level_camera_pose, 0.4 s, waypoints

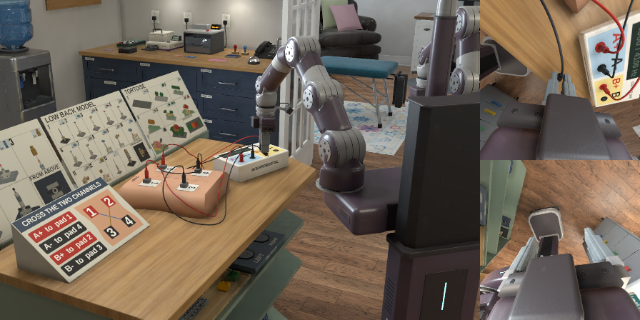R 614 546 1827, 0 100 0, 97 0 24, 94. L 85 653 1871, -3 100 0, -21 -1 98, 12. Base. Camera 1600, 0 35 94, 100 0 0
R653637707500600500597500524094 L521663718497600500479499598012 B500500500

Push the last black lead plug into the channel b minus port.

L528657736465594505511499599000
